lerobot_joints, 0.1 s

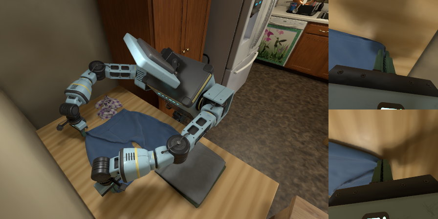R joints -40 140 61 77 107 -76 22, 614 -312 848, 0 0 -100, 17 -99 0, 3. L joints 122 7 -86 44 -93 92 -52, 676 105 847, -1 -1 -100, 100 3 -1, 4. Torso joints 319. Base. Camera 723 490 1644, -52 -50 -69, -68 74 -2
{"right_j1.pos": -39.5, "right_j2.pos": 140.1, "right_j3.pos": 60.8, "right_j4.pos": 77.2, "right_j5.pos": 107.4, "right_j6.pos": -76.3, "right_j7.pos": 21.9, "right_grip.pos": 3, "left_j1.pos": 121.6, "left_j2.pos": 7.3, "left_j3.pos": -85.6, "left_j4.pos": 43.8, "left_j5.pos": -93.3, "left_j6.pos": 92.2, "left_j7.pos": -52.2, "left_grip.pos": 3, "t1.pos": 318.9, "forward.pos": 0.0, "left.pos": 0.0, "turn_left.pos": 0.0}

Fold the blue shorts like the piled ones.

{"right_j1.pos": -37.0, "right_j2.pos": 138.2, "right_j3.pos": 61.5, "right_j4.pos": 80.2, "right_j5.pos": 107.6, "right_j6.pos": -78.6, "right_j7.pos": 14.5, "right_grip.pos": 4, "left_j1.pos": 123.7, "left_j2.pos": 10.4, "left_j3.pos": -84.6, "left_j4.pos": 51.1, "left_j5.pos": -91.8, "left_j6.pos": 95.7, "left_j7.pos": -47.8, "left_grip.pos": 4, "t1.pos": 319.0, "forward.pos": -0.1, "left.pos": 0.0, "turn_left.pos": 0.0}
